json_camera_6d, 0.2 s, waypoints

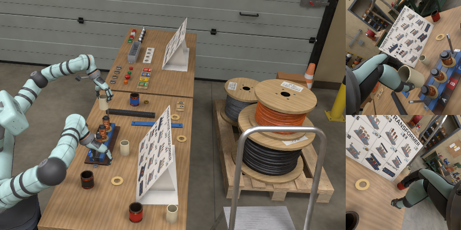R -303 195 1522, -6 81 58, 97 18 -16, 49, tips 13 9 105, 17 70 106, 4 70 106. L -354 -84 1828, -6 81 58, -92 -27 29, 40, tips 12 -13 105, 18 -66 106, 3 -64 106. Base. Camera 2085, 6 -82 -58
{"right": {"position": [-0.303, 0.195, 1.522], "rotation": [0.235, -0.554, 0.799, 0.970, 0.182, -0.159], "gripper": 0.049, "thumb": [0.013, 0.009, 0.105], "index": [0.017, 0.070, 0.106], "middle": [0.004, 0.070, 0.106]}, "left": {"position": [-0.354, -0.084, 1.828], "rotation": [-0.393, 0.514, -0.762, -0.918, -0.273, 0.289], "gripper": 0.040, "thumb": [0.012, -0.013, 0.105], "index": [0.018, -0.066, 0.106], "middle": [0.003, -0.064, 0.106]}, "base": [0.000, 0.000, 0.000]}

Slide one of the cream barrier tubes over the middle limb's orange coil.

{"right": {"position": [-0.304, 0.194, 1.522], "rotation": [0.235, -0.553, 0.799, 0.970, 0.181, -0.160], "gripper": 0.049, "thumb": [0.013, 0.008, 0.105], "index": [0.017, 0.070, 0.106], "middle": [0.004, 0.070, 0.106]}, "left": {"position": [-0.355, -0.084, 1.828], "rotation": [-0.393, 0.513, -0.763, -0.918, -0.272, 0.290], "gripper": 0.025, "thumb": [0.012, -0.024, 0.103], "index": [0.017, -0.060, 0.104], "middle": [0.004, -0.059, 0.104]}, "base": [0.000, -0.041, 0.027]}
